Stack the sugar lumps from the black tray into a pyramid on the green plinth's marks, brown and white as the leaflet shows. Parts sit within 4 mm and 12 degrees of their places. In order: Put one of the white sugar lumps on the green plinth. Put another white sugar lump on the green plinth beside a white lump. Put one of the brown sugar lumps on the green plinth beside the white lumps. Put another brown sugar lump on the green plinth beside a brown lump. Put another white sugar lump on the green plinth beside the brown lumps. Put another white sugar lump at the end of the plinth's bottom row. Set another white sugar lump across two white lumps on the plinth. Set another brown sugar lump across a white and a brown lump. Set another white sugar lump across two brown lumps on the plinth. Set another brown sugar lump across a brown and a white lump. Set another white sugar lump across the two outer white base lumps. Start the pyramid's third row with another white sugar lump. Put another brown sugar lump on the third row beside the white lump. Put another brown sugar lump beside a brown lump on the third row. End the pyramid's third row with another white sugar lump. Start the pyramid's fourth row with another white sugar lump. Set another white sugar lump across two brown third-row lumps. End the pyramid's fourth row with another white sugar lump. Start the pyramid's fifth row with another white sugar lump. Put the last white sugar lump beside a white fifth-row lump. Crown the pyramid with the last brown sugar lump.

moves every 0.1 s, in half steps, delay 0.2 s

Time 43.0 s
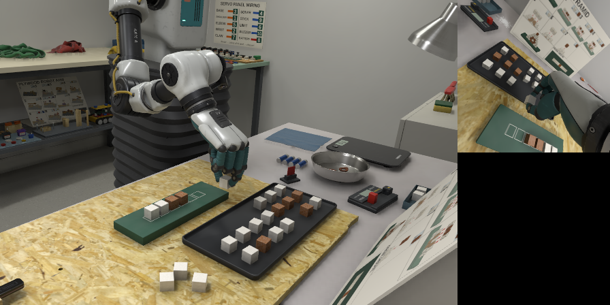C520 R502577423500600499581499441007t515531624i516560625m507544568r491540560l479540554e442557498

R440512516
R466518511501502498500m500501497l500501498
R485518506
R497512503500500500500r499501499
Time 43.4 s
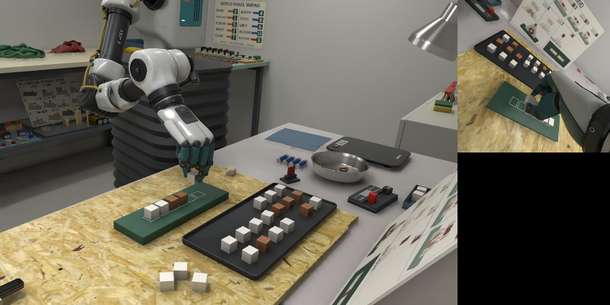C520 R487578427500600500580500440007t515531624i516560625m507544565r491541557l479540552e422558498

hold
hold
Rr500502499l500501500
hold
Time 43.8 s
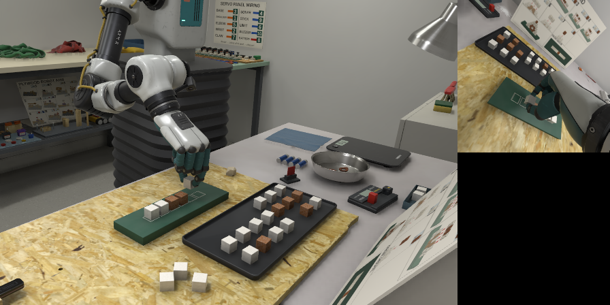C520 R486581427500600500580500439007t515531624i516560625m507545563r490542556l479541551e419558499

R499502502
R500512503
R500522503
R502524501
R502522501
R502516501
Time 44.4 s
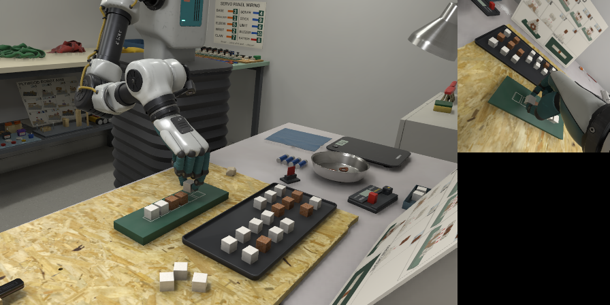C520 R486584427500600500580500439007t515531624i516560625m507545563r490543556l478542551e419559500

R500508503
hold
hold
hold
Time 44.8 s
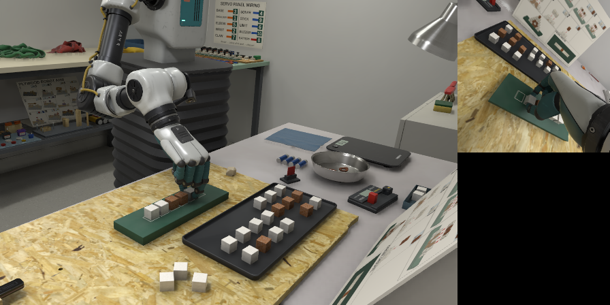C520 R486588427500600500580500439007t515531624i516560625m507545563r490543556l478542551e419560501

Rt501505499i501495499
Rt500499500i500499500
R499496502t500498500i500502500
Rt500496500i500504500
R500494503
R502490501
R502474501i499503500m500499505r500498504l500498504
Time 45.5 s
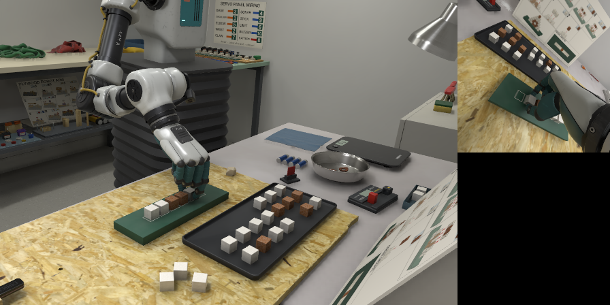C520 R486588427500600500580500439011t515528624i516563625m507545563r490543556l478542551e419560501

R506460502500502500500m500499506r500499503l500499503
R532450505500504500500m499500507r500498507l501498506
R563450505500506500500m499498504r500499504
R594466505500508500500m500498504r500500504l500500503
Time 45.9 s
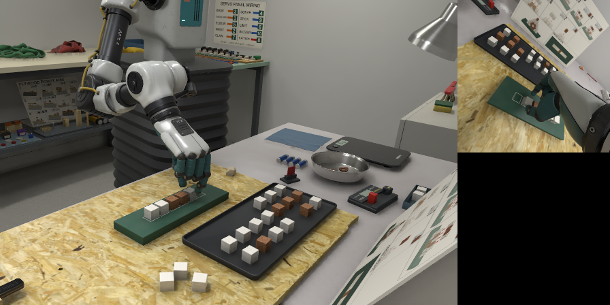C520 R487583427500600500579500439014t515526624i515567625m507544567r490542559l478540554e419559500

R607484505499508502500m500499504r500500502l500500502
R610502508499508502500m500501503r500500502l500500502
R603508507499508502500
R586518506500506500500m500501501r500500502
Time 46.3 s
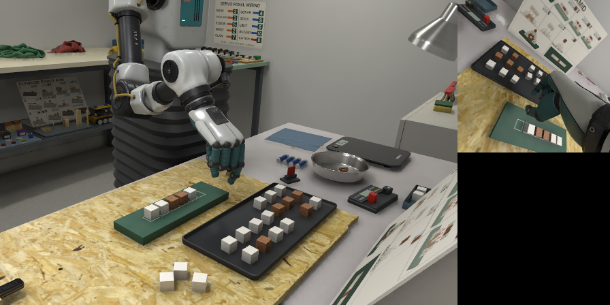C520 R505578427500600500576500435013t515526624i515568625m507542572r490541564l478540558e442560502

R566522505498504499500r500499501
R539526503r500499501
R517522504
R503512503
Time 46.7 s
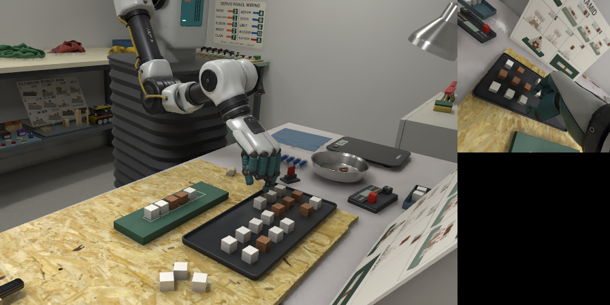C520 R522582428500600501573500432014t515526624i515568625m507543574r490541566l479539559e460557506

hold
hold
hold
R500510503
R499522504
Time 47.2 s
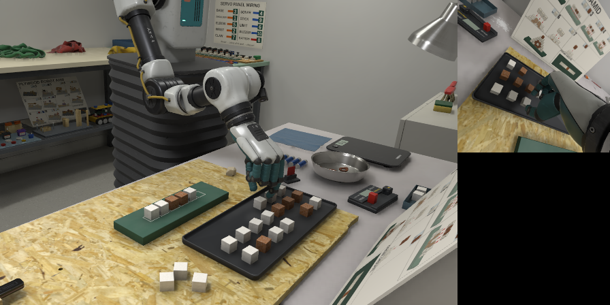C520 R523585428500600500573500432014t515526624i515568625m507543574r490540566l479539559e461557507

R499528504
R499520504
R500510503499500502500
R500502503
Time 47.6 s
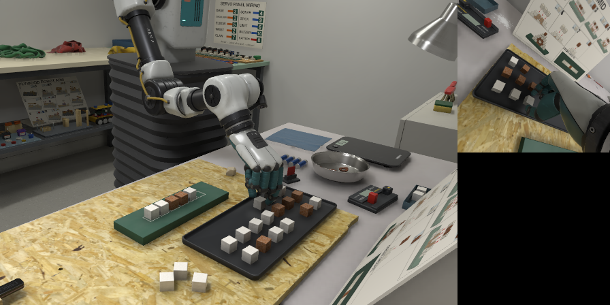C520 R523589428500600500573500432014t515526624i515568625m507543574r490540566l479539559e461558508

hold
hold
Rt500504500i500495500
R500498503
Ri501494500
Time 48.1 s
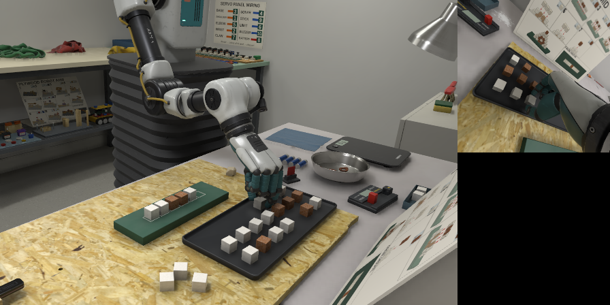C520 R523591428499600500573500432014t515526624i515568625m507543574r490540566l479539559e461558508

R502498501t500503501
hold
R499494502t500501500i500497499
R499482502t501505498i501493498m500500499r500500499l500500499
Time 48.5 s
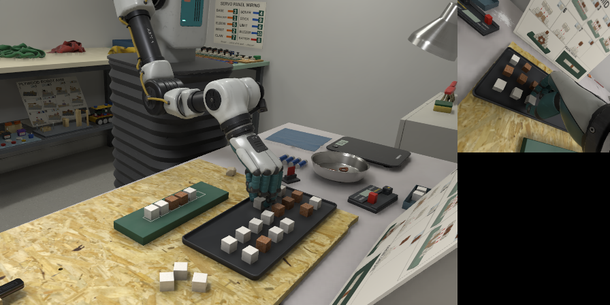C520 R523591428499600500573500432008t515530625i516562626m507543574r490540566l479539559e461558508

R495464503t501509497i501489497m500500497r500500497l501500497
R481442505500498500500t501510497
R457432509500496500500t501510497i501490497m500500497r500500497
R426442512500492500500t501512497i502489497m500500497r500500497l500500498
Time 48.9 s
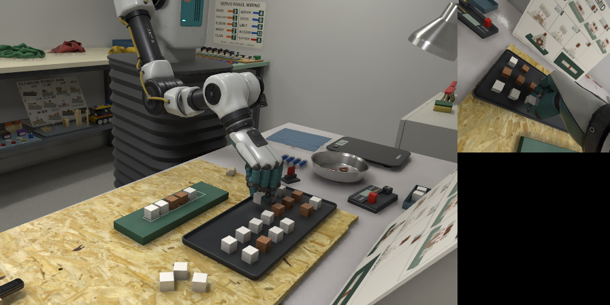C520 R522587428500600500573500432007t515530624i516560625m507543572r490540564l479539557e461558508

R405460515501490498500m500500497l500500498
R395478515501490498500m500500497r500500497l500500498
R401490514501492498500t501511497m500500497r500500497l500501498
R415504513502494501500t500509498i501490497m500500497l500501498
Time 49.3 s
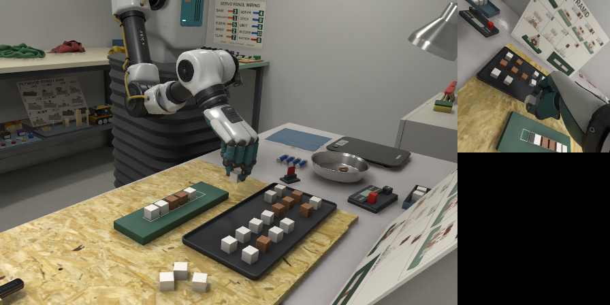C520 R507577430500600499577499436006t515531624i516560626m507544568r490540561l479540555e449560505

R436512512502496501500t500508498i501491497m500500497r500501498l500501498
R462518508t501507498i501492498m500500497l500501498
R483518504t501507498i501493498m500501498
R496512502i501494498r499502499
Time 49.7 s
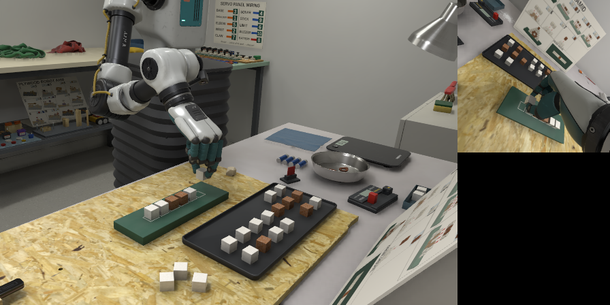C520 R491579432500600500579500439007t515530624i516560626m507544565r491540558l479541552e427561503

Rt501506498m500501501r499502500l500500501
hold
Rt501510497i501491497
Rt501512497i502489497m500500499r500500499l500500499
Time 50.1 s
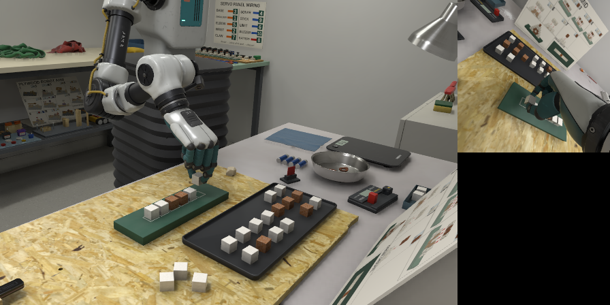C520 R490581432500600500579500439007t515530624i516561625m507545564r490542557l478541552e423561503

R502502501
R502512501r500501498
R502520501i501488496
R502526501
